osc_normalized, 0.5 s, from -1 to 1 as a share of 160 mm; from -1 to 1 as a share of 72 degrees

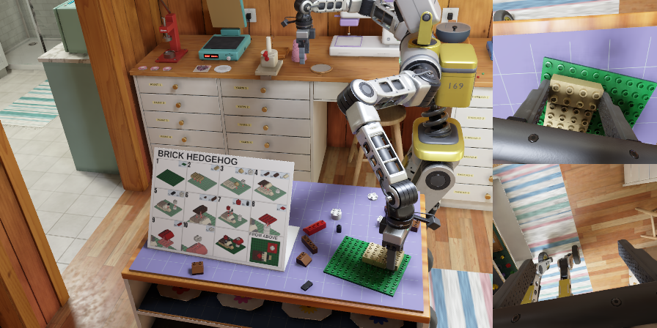R 488 -285 229, 0 0 -100, 0 -100 0, 110. L 97 660 41, 0 0 -100, 29 96 0, 63. Base. Camera 159 1707 1019, 25 -80 -55, -97 -25 -8

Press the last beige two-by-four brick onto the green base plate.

[0.000, 0.000, 0.000, 0.000, 0.000, 0.000, -1.00, 0.000, -0.002, -0.021, 0.000, 0.000, 0.000, 0.04, 0.000, 0.000, 0.000]
